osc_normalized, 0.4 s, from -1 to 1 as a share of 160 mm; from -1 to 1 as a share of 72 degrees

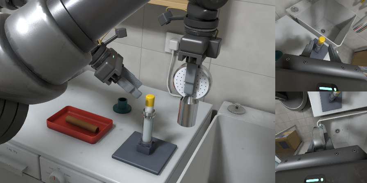R 486 -388 305, 0 0 -100, 99 13 0, 24. L 553 -211 216, 39 -66 -64, -86 -51 0, 50. Base. Camera -125 -603 608, 77 44 -46, 52 -85 6

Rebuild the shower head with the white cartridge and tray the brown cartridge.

[0.006, 0.002, 0.000, 0.000, 0.000, 0.000, 0.74, 0.002, 0.006, -0.001, 0.000, 0.000, 0.000, 0.10, 0.000, 0.000, 0.073]
